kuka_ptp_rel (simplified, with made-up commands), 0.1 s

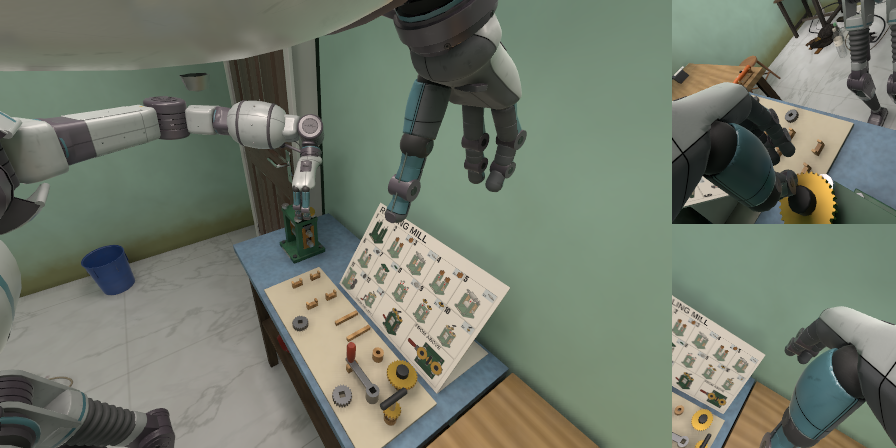R joints 14 120 20 118 -79 60 -140, 579 -381 566, 0 0 -100, 100 0 0, 119, tips 21 -14 152, 30 130 154, 6 130 155. L joints 100 44 -91 82 126 -84 -91, 682 184 220, -2 -3 -100, 58 81 -3, 18, tips 23 -45 151, 34 -83 154, 9 -83 155. Torso joints 528. Camera 311 -566 721, 46 70 -56, 83 -55 -1

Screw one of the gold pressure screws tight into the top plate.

R: PTP_REL {A1 -0.16, A2 0.17, A3 0.10, A4 0.01, A5 0.02, A6 -0.08, A7 0.11}
L: PTP_REL {A1 -0.08, A2 0.27, A3 0.05, A4 0.19, A5 0.00, A6 -0.03, A7 -0.09}
L: GRIP(30.5)
L: SET_thumb({thumb_x -0.5, thumb_y 2.3, thumb_z 0.5})
